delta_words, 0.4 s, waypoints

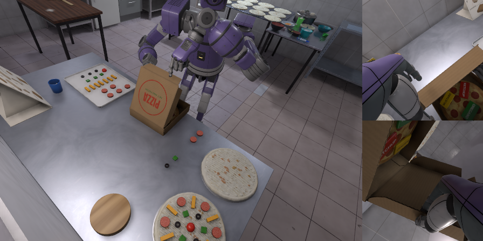R -137 596 789, -56 -4 -82, 82 5 -57, 0, tips 15 39 124, 17 52 126, 6 45 63, -10 43 56. L 46 445 728, 3 99 16, 69 -14 71, 59, tips 15 4 124, 16 -97 126, 6 -44 74, -10 -40 66. Base. Camera 759, 9 72 68, 99 -12 0

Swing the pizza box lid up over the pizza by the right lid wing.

R left 1 down 2 tipaway 0t502520492i504479490r500500500 L left 45 down 38 away 10 tipaway 0 close 1t500500500i500501500m500500500r500500500 B500500500
